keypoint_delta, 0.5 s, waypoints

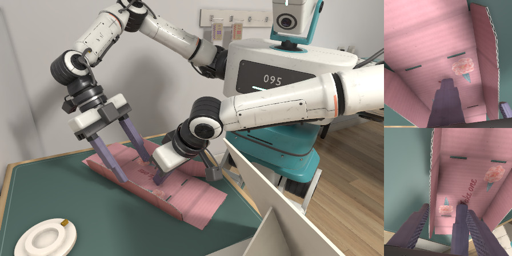R -117 369 457, 51 84 -19, 53 -13 84, 70. L -59 415 469, -38 86 33, -67 -1 -74, 0. Base. Camera 433, 3 49 87, 100 -6 0

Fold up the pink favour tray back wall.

R520510534501500502496503495 L499508501502502500502502500 B500500500
